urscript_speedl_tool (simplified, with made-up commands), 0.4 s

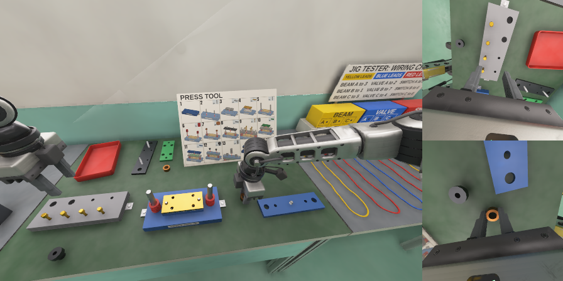R 116 462 269, 0 100 0, 12 0 -99, 25. L -390 320 227, 0 100 0, -12 0 99, 46. Base. Camera 477, 0 62 78, 100 0 0

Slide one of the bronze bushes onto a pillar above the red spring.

right: speedl(in_tool([-0.084, 0.007, -0.161, 0.00, 0.00, 0.00]), a=5)
right: rq_move(255)
left: speedl(in_tool([0.000, 0.000, 0.000, 0.00, 0.00, 0.00]), a=5)
left: rq_move(149)
set_base([0.000, 0.000, 0.000])
